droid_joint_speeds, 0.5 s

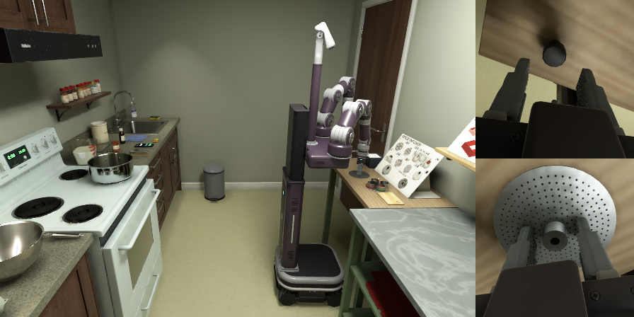R joints -51 41 39 77 1 23 75, 317 127 18, 0 0 -100, -41 -91 0, 46. L joints 39 22 30 127 -33 0 10, 250 343 84, 0 0 -100, 27 -96 0, 54. Torso joints 790. Base. Camera -459 -1726 808, -2 94 -35, 100 2 0

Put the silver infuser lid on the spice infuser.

[-0.01, -0.01, 0.01, 0.01, -0.03, -0.01, 0.04, 0.81, 0.00, 0.00, 0.00, 0.00, 0.00, 0.00, 0.00, 0.43, 0.000, 0.000, 0.000, 0.000]
